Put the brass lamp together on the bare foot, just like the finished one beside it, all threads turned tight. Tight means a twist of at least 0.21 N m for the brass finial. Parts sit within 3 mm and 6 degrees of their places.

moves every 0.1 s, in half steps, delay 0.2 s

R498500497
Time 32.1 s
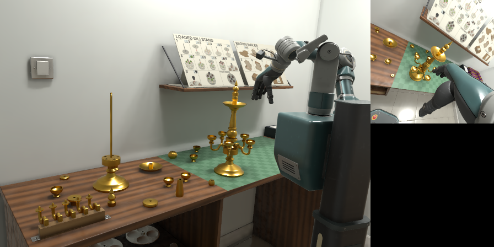C512 R582533551501600500468500595096t515488623i521606624m504606625r487607622l472604602e662493567

hold
Ri501500500r500489501l500498501
Ri502500500m501500500r500458494l502476507
Rm502500500r502437467l506446496
Rm502500500r503451448l507440468
Ri501500500l505464455
Rl501490466
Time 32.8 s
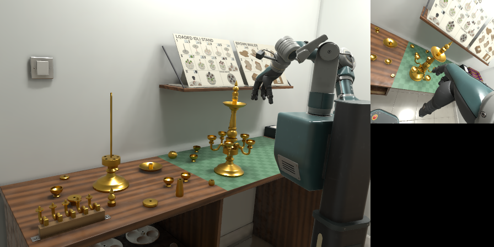C512 R582533552501600500468500595096t515488623i523605624m505606625r488560612l474574609e662493567

Rl500501485
Rr500500498l500501496
Rr500501496l500501497e496508508
Rr500501496e488518520
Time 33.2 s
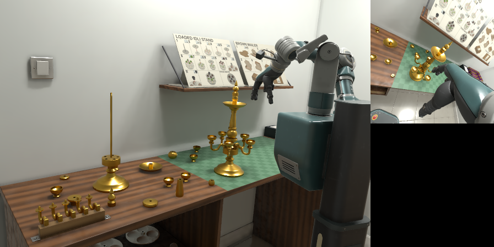C512 R582533552501600500468500595096t515488623i524605624m506606625r490539570l478538562e662493567

Rr500500498e481524528
R496506498500498500500t500504501i500493501m500496500r500500499e481526528
R484522500500490500500t500510501i500487501m500490500e487524523
R472542504501482502500t500511501i500486500m500488500e497514512
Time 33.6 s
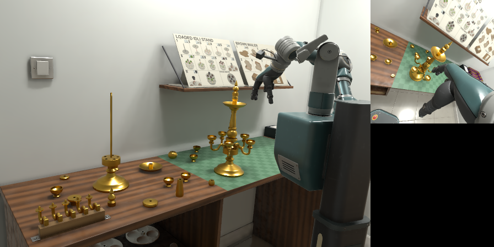C512 R582533552500600500468500595096t515488623i524605624m506606625r490540566l478539560e659496571

R460562511501474502500t500513500i500489500m500488500e499522518
R456574512500468503500t500512500i500488500m500488500e492540532
R455582510500464503500t500512500i500487500m500488500e488554540
R459580506500464503500t500513500i500488500m500488500e485564545
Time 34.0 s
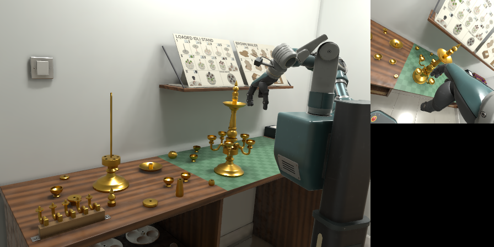C512 R576541553500600501457499590076t515501624i524589625m506593625r490540566l478539559e657500575

R468578498501464504500t500511500i500488500m500488500e485570542
R473574491501464504500t500510500i500489500m500488500
R479570486500466503500t500509500i500495500m500488500
R480564485500466503500t500509500i500496500m500495500
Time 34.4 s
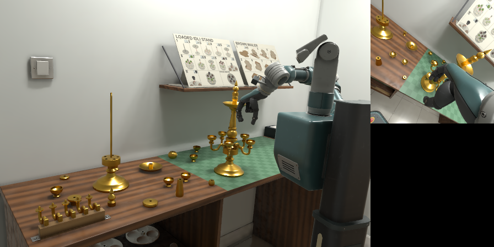C512 R568558555498600500435499576044t515516624i524573625m506578625r490540566l478539559e654513583

R480558488500464503500t500503500m500496500
R482552494500468503500t500504500
R485542497500474503500t500505499i500497499m500496499
R488530497498482501500t500501500i500499500m500499500
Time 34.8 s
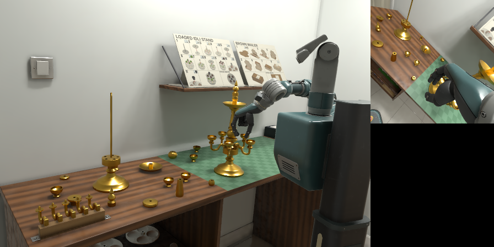C512 R564572553497600499417498556026t515526624i524566626m506567625r490540566l478539559e653525589

R493514498498490501500t499500500i500501500
Rt500499500
Ri500501500
R499498496
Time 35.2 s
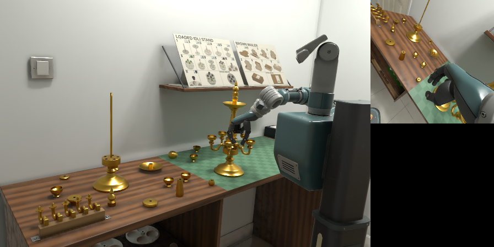C512 R561579553496600498410497544022t515528624i524565625m506565625r490540566l478539559e654532591

hold
hold
R498500494
hold
hold
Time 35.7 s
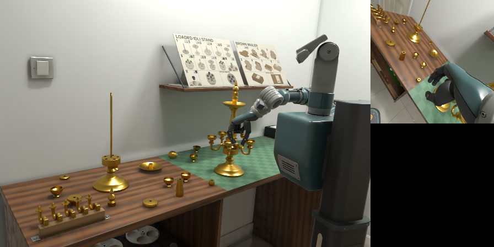C512 R562579552496600497410497544022t515528624i524566625m506565625r490540566l478539559e654532591

R498498497
hold
hold
R499492498e503490500
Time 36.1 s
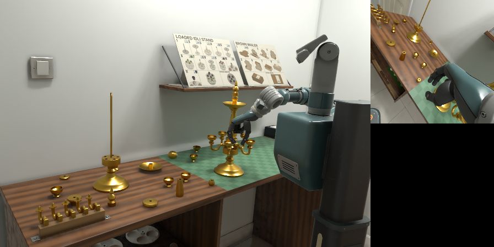C512 R561579552496600497410497544022t515528624i524566625m506565625r490540566l478539559e654532591

R499476498e503474500
R499462498e503460500
R499454496e502454499
R499456496e502458499
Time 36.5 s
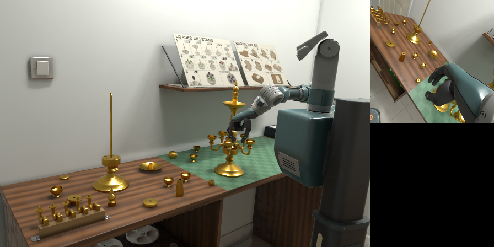C512 R561575552496600497410497544022t515528624i524566625m506565625r490540566l478539559e654529591

R498466497e501468502
R499484498
hold
hold
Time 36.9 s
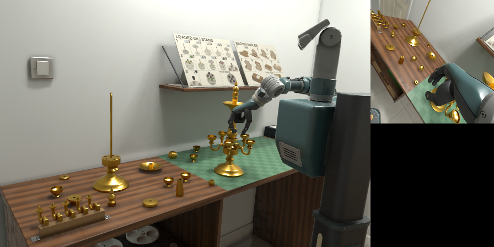C512 R561567552495600498410497544022t515528624i524566625m506565625r490540566l478539559e654520591

hold
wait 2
B500503501
B500509503
B500518507
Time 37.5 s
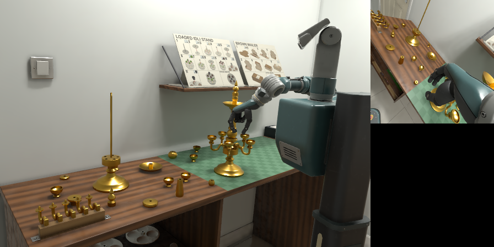C512 R561567552496600497410497544022t515528624i524566625m506565625r490540566l478539559e654520591

B500526510
B500533512
B500539514
B500545516
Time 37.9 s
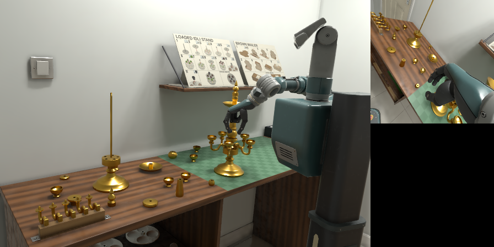C512 R554567549495600497409497542022t515528624i524566625m506565625r490540566l478539559e645520590

B500550519
B500555521
B500560522
B499564523
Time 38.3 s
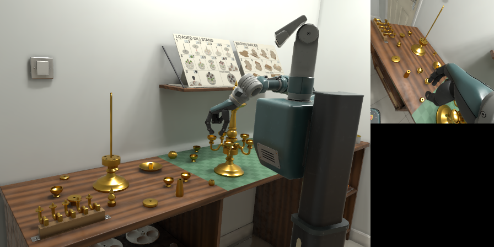C512 R534567540496600497408497538022t515528624i524566625m506565625r490540566l478539559e623520585

B499566524
B499568526
B500570526
B499570526
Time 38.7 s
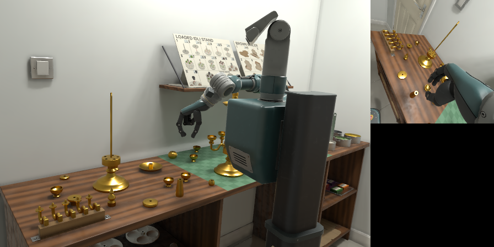C512 R505567525496600497405497532022t515528624i524566625m506565625r490540566l478539559e591520575

B499569525
B499568525
B500566525
B500563524
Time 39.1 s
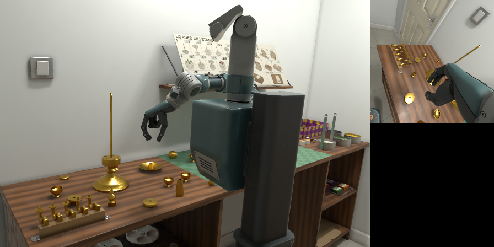C512 R474567506496600497403497524022t515528624i524566625m506565625r490540566l478539559e557520563

B500560522
B500555520
B500550518
B499544517
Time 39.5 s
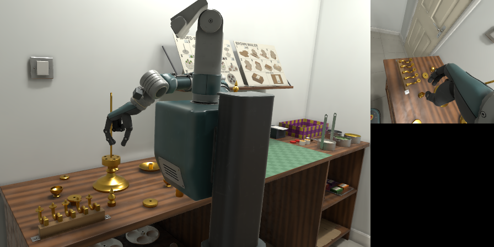C512 R447567486497600496402497517022t515528624i524566625m506565625r490540566l478539559e526520549

B499538514
B500531512
B501524509
B500517506
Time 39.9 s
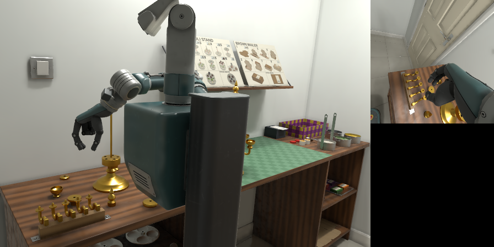C512 R429567471497600496401497512022t515528624i524566625m506565625r490540566l478539559e505520538

B500510503
hold
hold
hold
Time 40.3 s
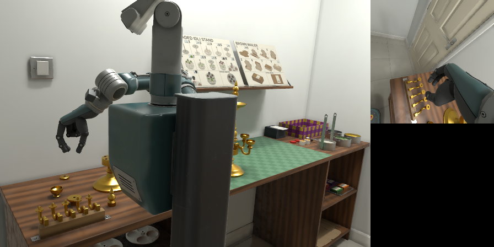C512 R422567465497600496401497510022t515528624i524566625m506565625r490540566l478539559e496520533

hold
hold
hold
R491520489500492500500
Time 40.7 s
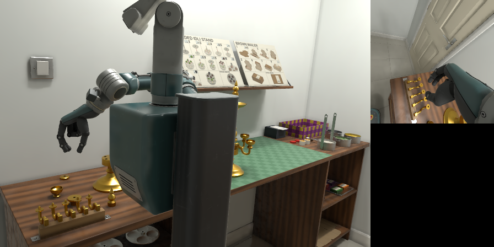C512 R423567465497600496401497511022t515528624i524566625m506565625r490540566l478539559e496520533

R482542484498482501500
R475566471498474501500
R472582464498468501500
R467592465498464501500
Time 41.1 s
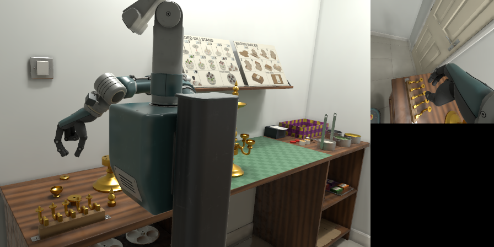C512 R421571463497600495400497504023t515528624i524566625m506565625r490540566l478539559e494524533

R465594474498464501500e480564500
R462588487497464502500
R458578498497464502500
R458566505497464502500
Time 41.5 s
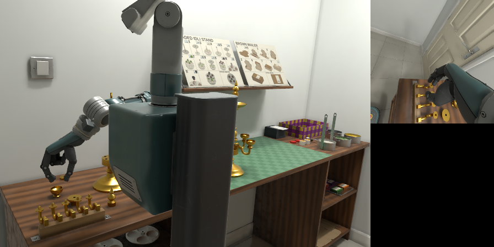C512 R414590457498600493402497479023t515528624i524566625m506565625r490540566l478539559e487537533

R459558506498464501500
R464550506498464501500
R471544502498466501500e481520489
R484532500498476501500
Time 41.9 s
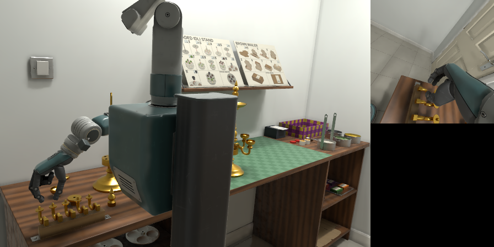C512 R405605458500600491411496454023t515528624i524566625m506565625r490540566l478539559e484546532

R493520498498484501500
R499512496
R500506497501496502500
hold
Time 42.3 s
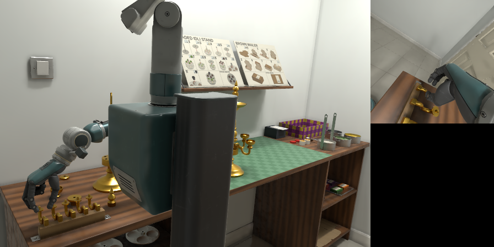C512 R402612458502599490421495439023t515528624i524566625m506565625r490540566l478539559e482550530

hold
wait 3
R502500499
hold
R502500499
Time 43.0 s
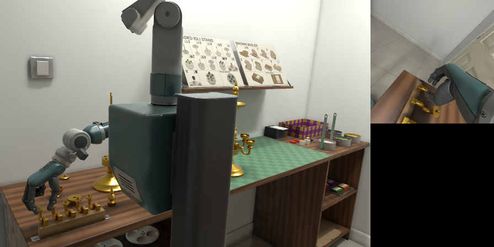C512 R402613458501599490422494437023t515528624i524566625m506565625r490540566l478539559e482551530

hold
hold
R509508488500500497500
R514518479t500502500i500498500m500497500
R516526478i500499500m500498500
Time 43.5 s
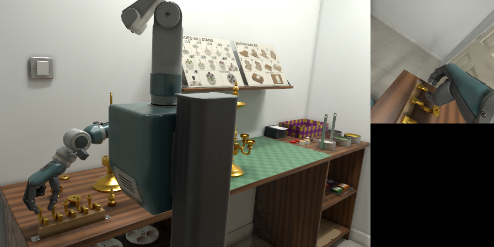C512 R402613458501599490422494437023t515528624i524566625m506565625r490540566l478539559e482551530

R510528484500502500500t501509498i499496499m500495498r500501498l501500499
R505522491t500501500i500499500m500499500r500501500l501500500
R502514496t500506499i500497500m500496499r500500499l500500499
R500508497t501512496i499494498m500494497r500500497l500500498
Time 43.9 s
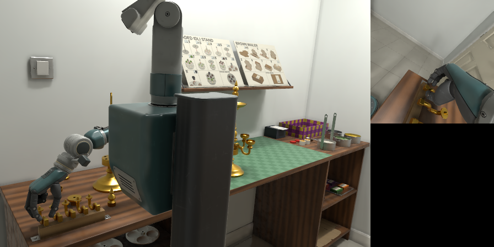C512 R405618455502599490422495437017t515531624i523564625m506562625r490540566l479539559e481553529

Rt502518494i499490497m500491496
Rt499496502i501502501m500503502r500500502l500500502
Rt499497501m500502501l500500502
Rt500506498i499498499m500498499r500500501l501500500
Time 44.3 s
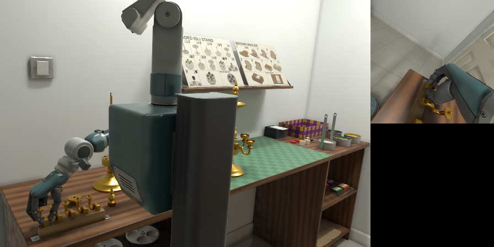C512 R405620455502599490422495438008t516536623i523560624m506559624r490540563l479539557e481555529

Rt502517494i498491497m500491496r500500497l501500497
Rt502519493i498490497m499490496
R500496497r500500497l500500497
R500488497m499492497r500500497
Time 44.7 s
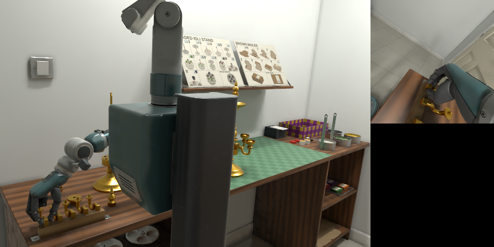C512 R405620455502599490422495438008t515536623i523560624m507559624r490540564l479539558e481555529

R500476497l500501498
R500464497r500500497l501501498e501472504
R500456497l500501498
R500460497r500501497l500501498
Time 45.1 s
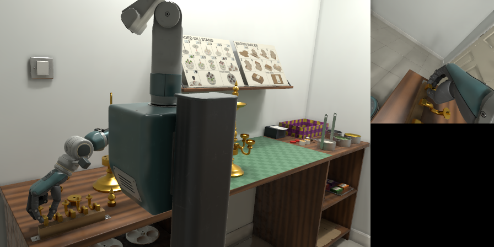C512 R405618455502599490422495438008t515536623i523559625m506558624r491540560l479540555e481553529

R500472497
R500486497
R499492498r499501499l500501499
hold
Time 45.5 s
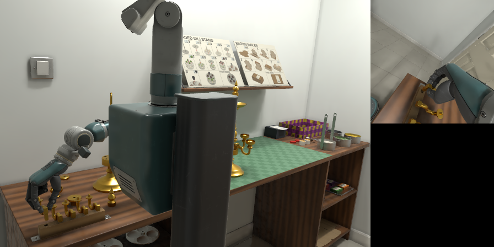C512 R405610455502599490422495438008t515536623i523559625m506558625r491541557l479541552e482548530

hold
Rr500502499
hold
R500496497
R502474499500508500500
R504448502500516500500
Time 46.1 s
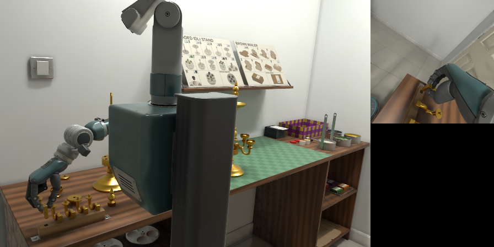C512 R405609455502599490422495438008t515536623i523559625m506558625r490543556l478542551e482548530

R506418508501524502500
R511400511503530500500e522430508
R513388513503534500500e525420506
R516390510501536502500e527422502
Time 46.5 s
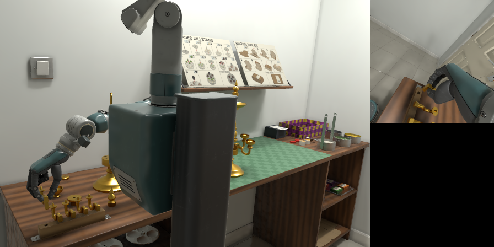C512 R405600456501599490416495446008t515536623i523559625m506558625r490543556l478542551e484542531

R517394512500538500500e529424498
R517400512502538499500
R519408511503538500500
R519416511503538500500
